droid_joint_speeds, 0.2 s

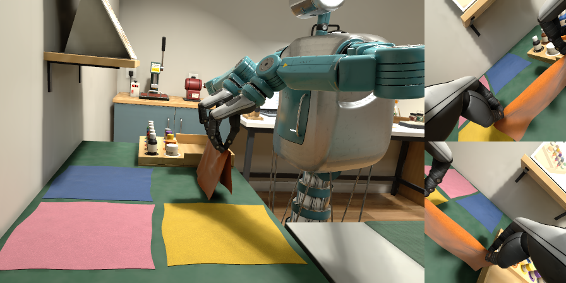R joints 70 4 -76 110 27 -111 88, 436 47 937, 1 3 -100, 100 -6 0, 0, tips 15 35 125, 17 49 125, 6 45 63. L joints 85 69 -88 134 46 -69 71, 446 240 937, 0 -4 -100, -100 6 0, 0, tips 15 -38 124, 20 -46 124, 4 -48 125. Torso joints 287. Base. Camera 669 1006 1131, -24 -94 -22, -97 23 9

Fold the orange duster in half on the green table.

[0.15, 0.00, -0.05, 0.04, 0.17, -0.03, 0.12, 1.00, 0.000, 0.000, 0.000, 0.000, 0.000, 0.000, 0.000, 0.000, 0.000, 0.07, 0.03, 0.04, 0.05, 0.11, -0.06, -0.03, 1.00, 0.000, 0.000, 0.000, 0.000, 0.000, 0.000, 0.000, 0.000, 0.000, 0.006, 0.000, 0.000, 0.00]
